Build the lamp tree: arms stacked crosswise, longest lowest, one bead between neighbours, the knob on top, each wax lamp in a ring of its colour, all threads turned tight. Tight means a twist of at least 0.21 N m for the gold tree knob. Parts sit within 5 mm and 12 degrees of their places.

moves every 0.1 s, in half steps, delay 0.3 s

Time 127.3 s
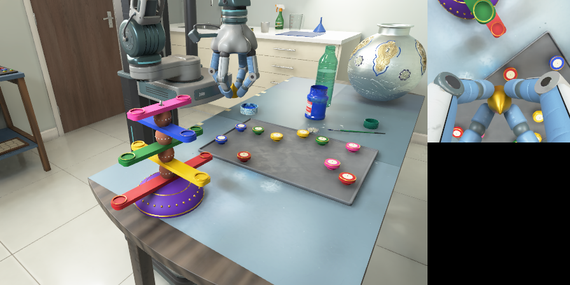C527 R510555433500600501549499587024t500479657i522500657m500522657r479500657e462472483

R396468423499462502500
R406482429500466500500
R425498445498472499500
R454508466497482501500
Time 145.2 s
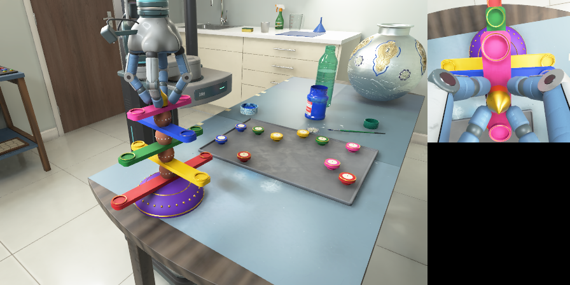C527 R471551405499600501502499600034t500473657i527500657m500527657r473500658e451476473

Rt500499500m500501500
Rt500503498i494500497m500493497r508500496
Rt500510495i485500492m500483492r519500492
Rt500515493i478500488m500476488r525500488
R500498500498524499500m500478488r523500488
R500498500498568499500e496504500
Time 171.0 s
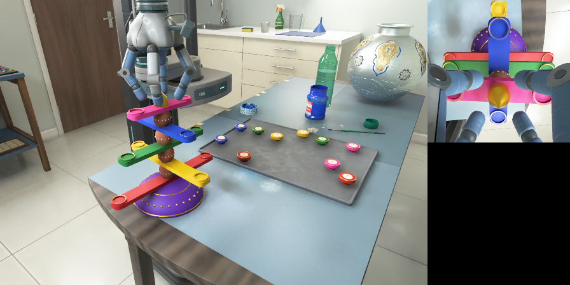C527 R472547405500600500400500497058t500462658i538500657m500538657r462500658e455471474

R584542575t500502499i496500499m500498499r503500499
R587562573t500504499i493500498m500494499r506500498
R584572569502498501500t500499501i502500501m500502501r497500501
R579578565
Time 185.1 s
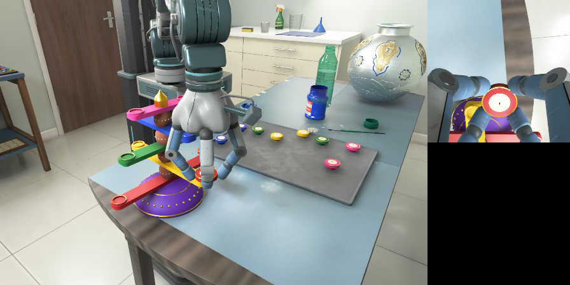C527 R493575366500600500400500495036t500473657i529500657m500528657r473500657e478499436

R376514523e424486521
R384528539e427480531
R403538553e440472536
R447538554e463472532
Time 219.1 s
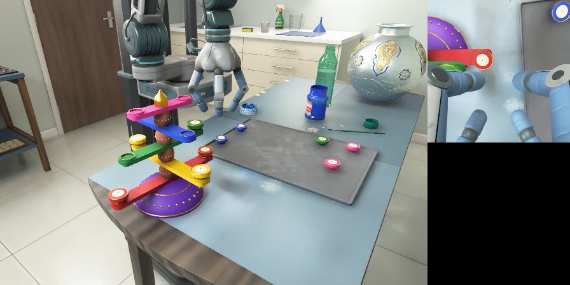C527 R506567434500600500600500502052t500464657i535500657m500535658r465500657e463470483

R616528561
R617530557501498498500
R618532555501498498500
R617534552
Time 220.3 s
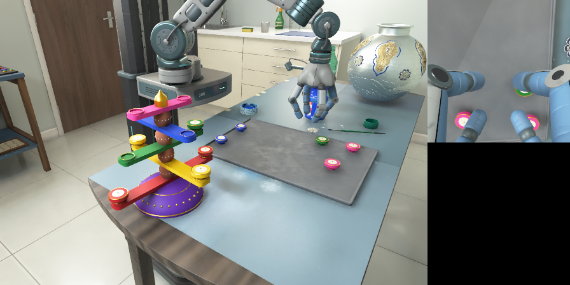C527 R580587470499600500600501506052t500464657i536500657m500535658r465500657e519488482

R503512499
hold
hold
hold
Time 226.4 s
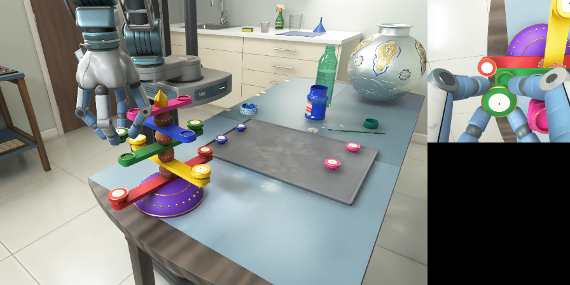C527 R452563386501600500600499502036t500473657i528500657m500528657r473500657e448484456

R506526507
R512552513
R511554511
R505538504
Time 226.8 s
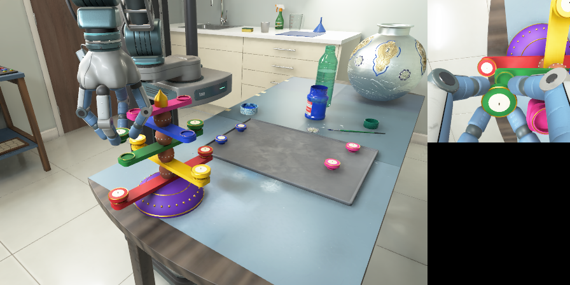C527 R453563386500600500600500502036t500473657i528500657m500528657r473500657e448484457

R500520500
hold
hold
hold
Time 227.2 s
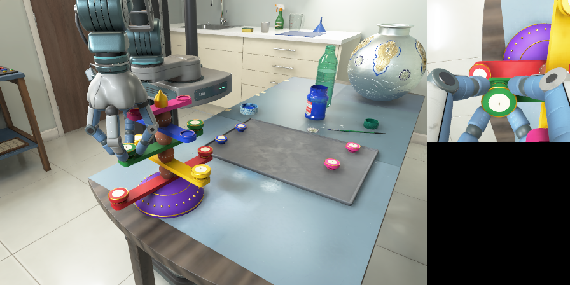C527 R454573387500600500600500502036t500473657i528500657m500528657r473500657e449485456

Rt500505498i492500496m499490496r509500496
Rt500502500i497500499m500497499r503500499
Rt500499500i501500500m500501500r499500500
Rt500497500i503500500m500503500r497500500
Rt500495500i505500500m500505500r495500500
Rt500493500i507500500m500507500r493500500
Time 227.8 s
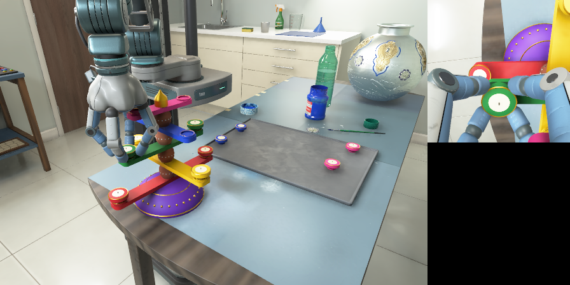C527 R454574387500600500600500502037t500472657i529500657m500528657r472500657e449485456

Rt500495500i504500501m500505500
Rr497500500
hold
hold
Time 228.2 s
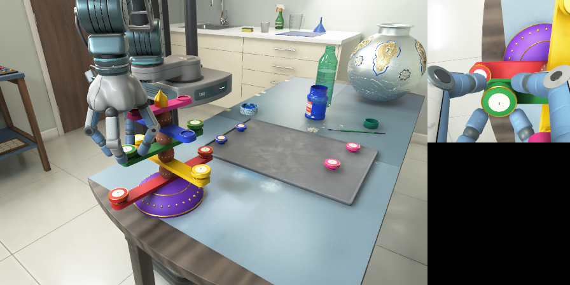C527 R454574387500600500600500502049t500466657i534500657m500534658r466500657e449485456

R492468492
R480434485e488500502
R453412477
R426412480
R411434517
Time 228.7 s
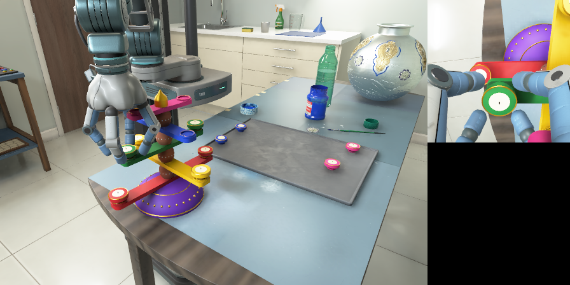C527 R454571387500600500600500502052t500464657i535500658m500536658r465500658e449485456

R413464564
R438490604
R472510625
R507522630
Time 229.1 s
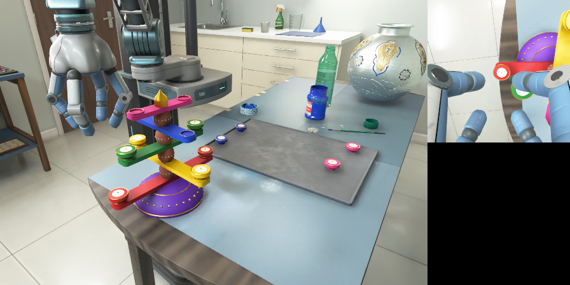C527 R443556384500600500600500502052t500464657i535500658m500536658r465500658e443484457

R527528630
R548534621
R564538613
R581540603
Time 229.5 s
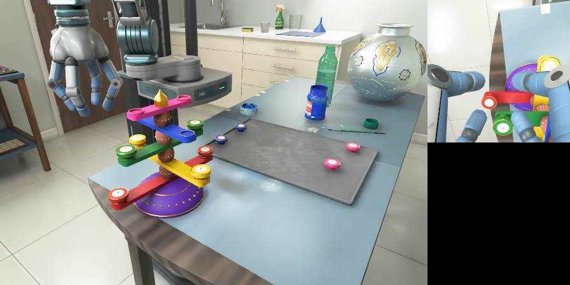C527 R433556409500600499600500502052t500464657i535500658m500536658r465500658e437473480

R591542594
R601546580
R609548566
R613550555
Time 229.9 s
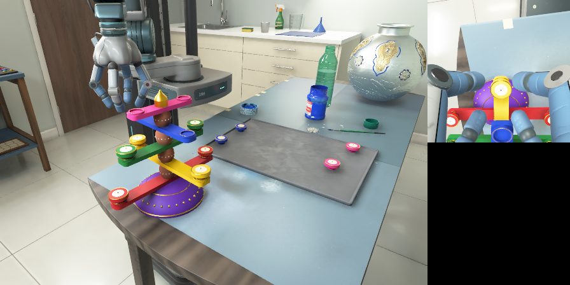C527 R443562431500600499600500502052t500464657i535500658m500536658r465500658e438467499

R617550548503500499500
R620550539e549508453
R623552533
R622552529
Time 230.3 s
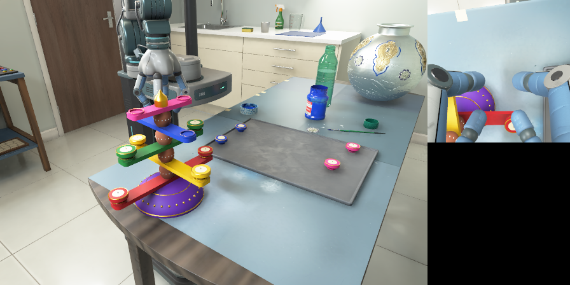C527 R468573448500600499600500501052t500464657i535500658m500536658r465500658e443466501

R625550523
R624548525
R615542530
R590530533
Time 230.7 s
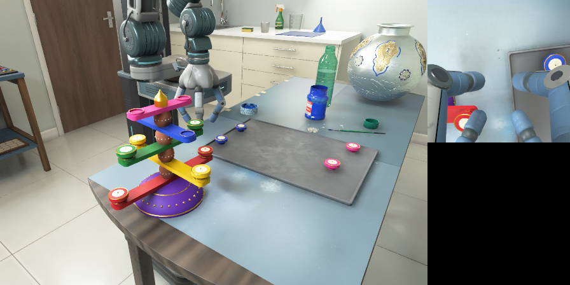C527 R493584456499600500600501501052t500464657i535500658m500536658r465500658e457468491

R559516531
R527504518
R508500506
hold
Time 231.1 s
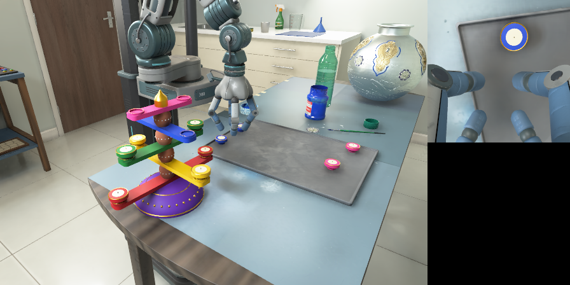C527 R517593462499600500600501501052t500464657i535500658m500536658r465500658e477472484

hold
B499500500
B490500500
B476500500
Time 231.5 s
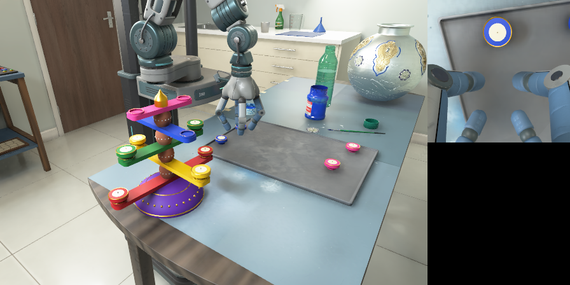C527 R521594464500600500600500501052t500464657i535500658m500536658r465500658e480473484

B464500500
B460500500
B467500500
B482500500
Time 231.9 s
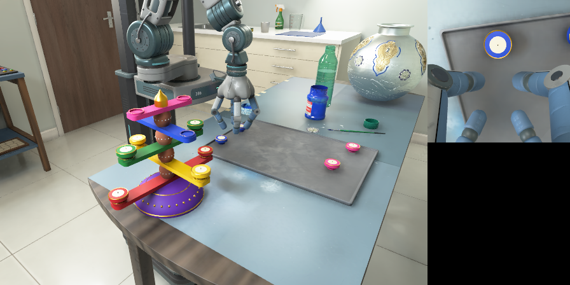C527 R516594469500600500600500502052t500464657i535500658m500536658r465500658e476473487

hold
hold
hold
hold
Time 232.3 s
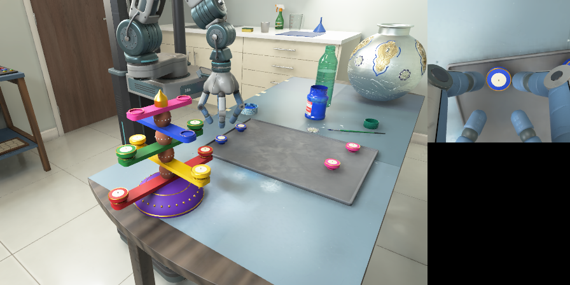C527 R507594477500600500600500501052t500464657i535500658m500536658r465500658e466473496

hold
R499524502
R497548503
R497562503
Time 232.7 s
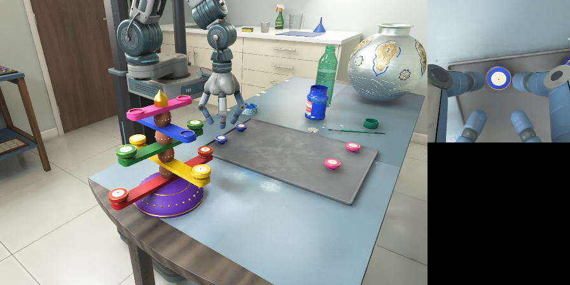C527 R507594477500600500600500501052t500464657i535500658m500536658r465500658e466473496

R499562502
R500550500
R500536500
R500518500
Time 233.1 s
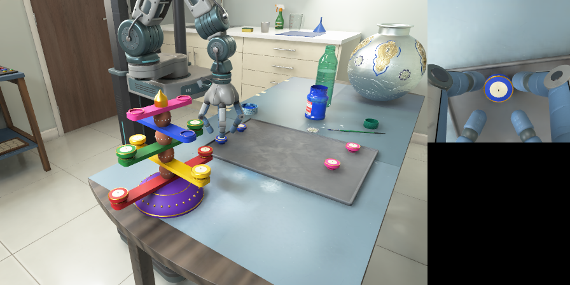C527 R507604477500600500600500502052t500464657i535500658m500536658r465500658e472476494

hold
Ri501500500
Rt500504500i495500500m500495500r505500500
hold
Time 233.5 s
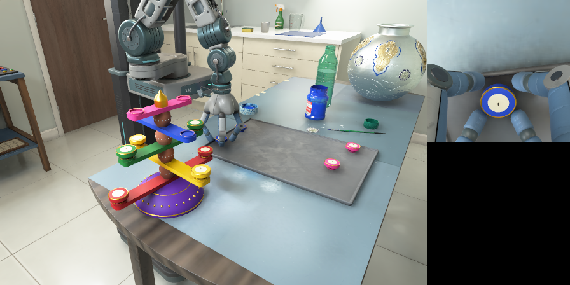C527 R507610477500600500600500501052t500464657i535500658m500536658r465500658e478480491

Ri495500500m500495500r505500500
Rt500505500i495500500m500495500r505500500
Ri495500500m500495500r505500500
Rt500505500i495500500m500495500r505500500
Rt500505500i500500499m500500499r500500499
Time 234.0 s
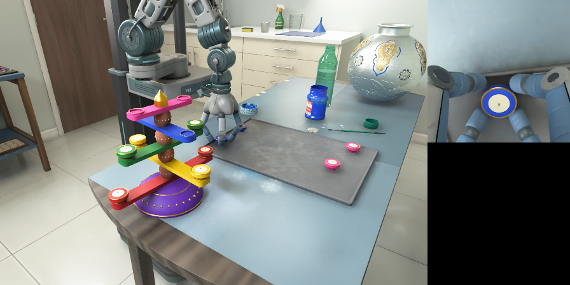C527 R507610477500600500600500501046t500467657i531500658m500531658r469500657e478480491

Rt500505500i500500499m500500499r500500499
Rt500506499
Rt500502499i496500499m500496499r504500499
Rt500505498i491500497m500491497r509500497
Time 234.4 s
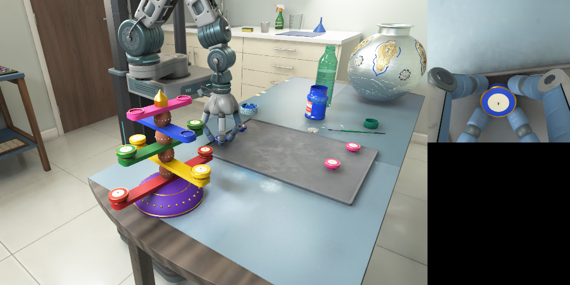C527 R507610477500600500600500501040t500470658i529500658m500529658r471500658e478480491

Rt500507497i487500495m500486495r513500495
Rt500508497i487500495m500486495r514500495
Rr513500495
R500500500
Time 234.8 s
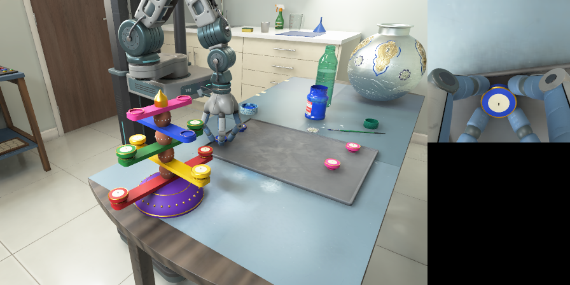C527 R507610477499600500600501501039t500472658i529500657m500529657r471500657e478480491

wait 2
R497464497
R491428490
R472404469
R453398446
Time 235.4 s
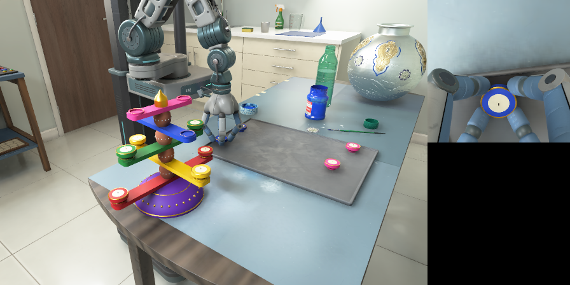C527 R507610477500600500600500502036t500473657i527500657m500528657r472500657e478480491

R438400429
R431406422
R428412418
R427416416
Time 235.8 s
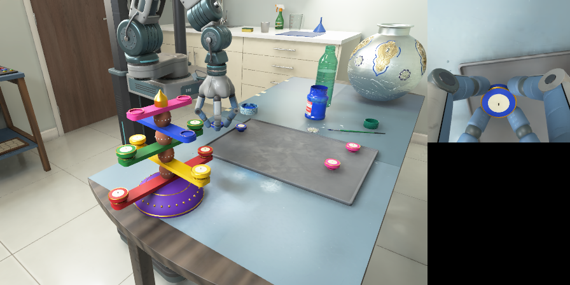C527 R502592471501600500600499502036t500473657i527500657m500528657r472500657e462472495

R425420413
R424420412
R424424412
R422426412499498502500e479508478
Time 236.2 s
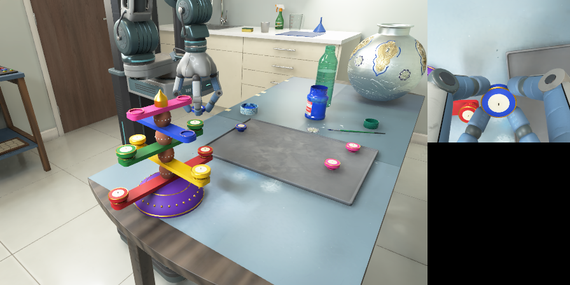C527 R487573454501600500600499502036t500473657i527500657m500528657r472500657e447468499

R419434408e482512465
R421444409e488514456
R436476424
R455506447
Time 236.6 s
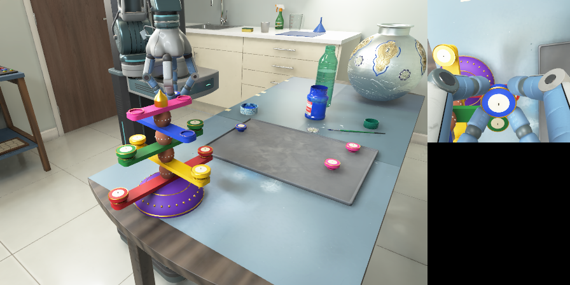C527 R471557436501600500600499502036t500473657i527500657m500528657r472500657e441469497

R477512473
hold
R500500500
hold
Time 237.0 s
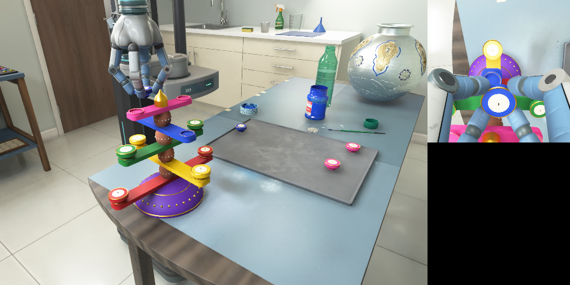C527 R458551420500600500600500503036t500473657i527500657m500528657r472500657e439472488

hold
R500528500
R499552502
R499554502
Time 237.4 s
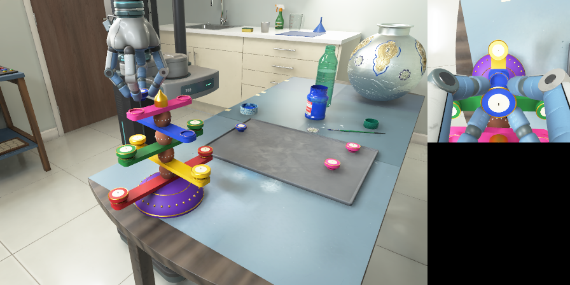C527 R457552419500600500600500503036t500473657i527500657m500528657r472500657e439472488

R500538500
R500520500
hold
R500502500
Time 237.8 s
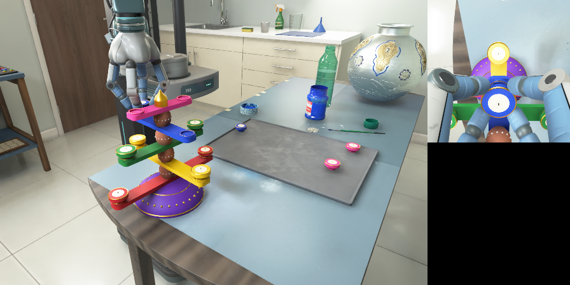C527 R457560419500600500600500503036t500473657i527500657m500528657r472500657e439473486

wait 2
Rt500504499i494501498m500493498r506501498
Rt500501500i501500500m500499500r501500500
Rt500498500i502500500m500502500r498500500
Rt500496500i504500500m500504500r496500500
Rt500493500i506500500m500506500r493500500
Rt500494500i506500500m500506500
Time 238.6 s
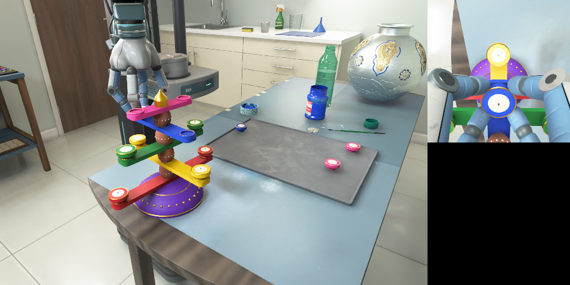C527 R457562419500600500600500503038t500472657i529500657m500529658r471500657e439473485

Ri504500500m500504500
Rr499500500
hold
hold
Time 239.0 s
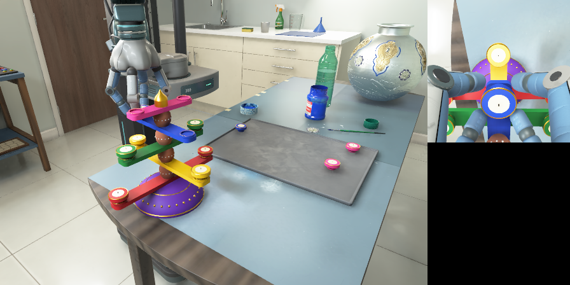C527 R457563419500600500600500503051t500465657i534500657m500535658r465500658e439473485

R504470506
R515444517
R540456549
R569488580
R581516596502498501500
R583528599
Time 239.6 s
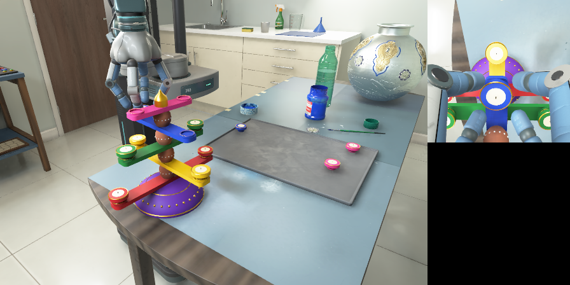C527 R458557421500600500600500502052t500464657i535500657m500536658r464500658e439472488

R581536598
R581540596501498498500
R580542596
R578544595
